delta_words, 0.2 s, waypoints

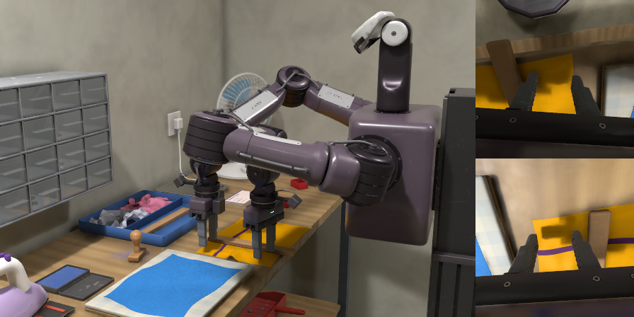R -83 552 1358, 0 100 0, 44 0 90, 44. L 62 556 1285, 1 100 0, -63 0 -78, 44. Base. Camera 1405, 0 24 97, 100 1 0

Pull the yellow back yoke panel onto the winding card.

R right 1 down 12 tipaway 0 L right 3 down 11 cw 1 B500500500
